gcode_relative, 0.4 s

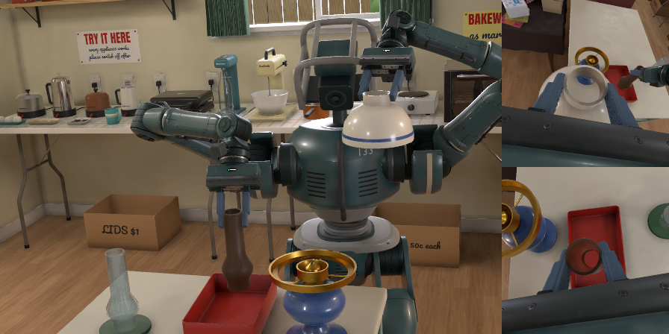R 476 -222 210, 57 1 -82, 2 -100 0, 39. L 341 87 439, 77 -27 -58, -33 -94 0, 57. Base. Camera 1825 34 725, -95 -15 -28, -13 99 -8

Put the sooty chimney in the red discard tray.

T1 G91 G1 X-2.8 Y-2.1 Z-46.6 A0.0 B0.0 C0.0 S31.1
T2 G91 G1 X0.0 Y0.0 Z0.0 A0.0 B0.0 C0.0 S46.9
